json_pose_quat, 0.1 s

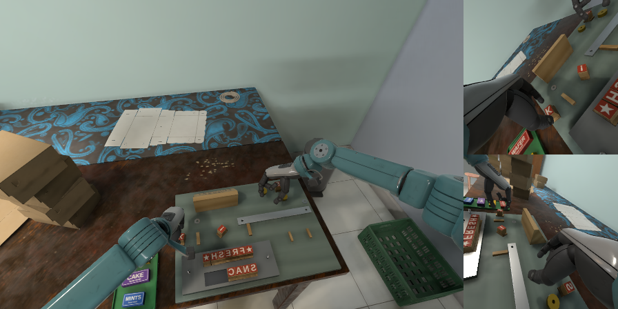R 490 -203 825, -29 27 -92, 68 73 0, 20, tips 15 23 124, 16 71 126, 6 44 74. L 426 86 810, 0 0 -100, -98 21 0, 20, tips 15 -23 125, 16 -71 125, 6 -43 74. Base. Camera 129 -14 1420, 69 -12 -72, -18 -98 0
{"right": {"position": [0.490, -0.203, 0.825], "rotation": [0.189, -0.358, -0.911, -0.074], "gripper": 0.020, "thumb": [0.015, 0.023, 0.124], "index": [0.016, 0.071, 0.126], "middle": [0.006, 0.044, 0.074]}, "left": {"position": [0.426, 0.086, 0.810], "rotation": [0.000, -0.628, 0.778, 0.002], "gripper": 0.020, "thumb": [0.015, -0.023, 0.125], "index": [0.016, -0.071, 0.125], "middle": [0.006, -0.043, 0.074]}, "base": [0.000, 0.000, 0.000]}

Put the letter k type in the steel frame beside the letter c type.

{"right": {"position": [0.515, -0.225, 0.822], "rotation": [0.197, -0.500, -0.835, -0.121], "thumb": [0.015, 0.022, 0.125]}, "left": {"position": [0.425, 0.086, 0.810], "middle": [0.006, -0.043, 0.075]}}
